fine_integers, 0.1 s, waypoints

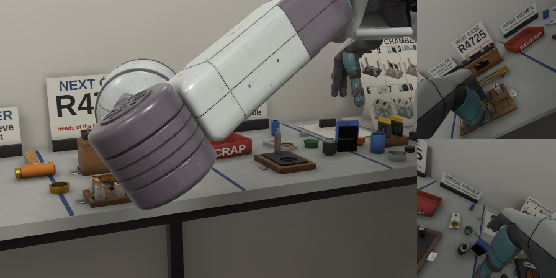R 601 10 961, 0 0 -100, 100 0 0, 119, tips 21 -14 152, 30 130 154, 6 130 155. L 379 551 843, 4 1 -100, -96 -28 -4, 4, tips 21 -39 153, 24 -73 155, 9 -54 85. Base. Camera -892 609 1240, 96 -15 -24, -16 -99 -1
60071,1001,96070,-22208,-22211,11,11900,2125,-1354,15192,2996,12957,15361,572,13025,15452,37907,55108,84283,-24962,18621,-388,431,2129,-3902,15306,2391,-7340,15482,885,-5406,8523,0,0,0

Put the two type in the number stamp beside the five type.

60077,1005,96072,-22209,-22211,11,11900,2125,-1353,15192,2996,12955,15362,572,13023,15453,37959,55119,86169,-24958,18622,-395,0,2337,-5619,14828,2715,-5644,14908,884,-5419,8185,1,1,0
